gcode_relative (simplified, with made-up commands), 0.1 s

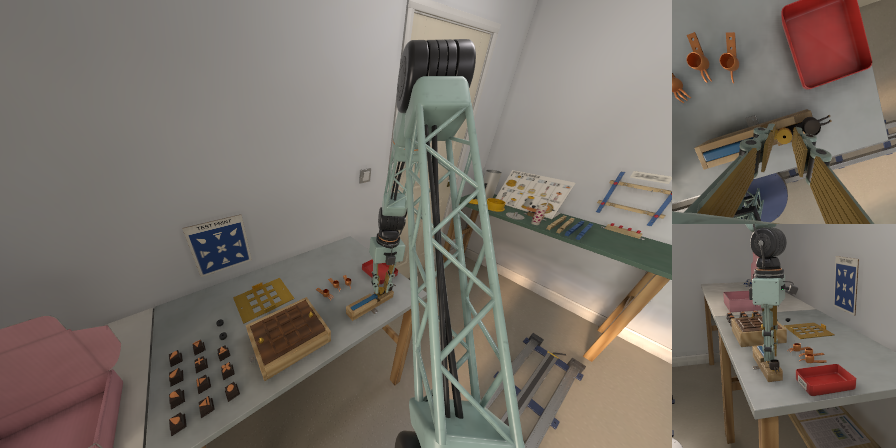R 565 -407 80, 0 1 -100, -43 -90 -1, 32. Camera 56 161 801, 74 -48 -48, -54 -84 0

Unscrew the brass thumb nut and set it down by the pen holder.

G91 G1 X0.0 Y0.0 Z0.0 A0.0 B0.0 C0.0 S0.2
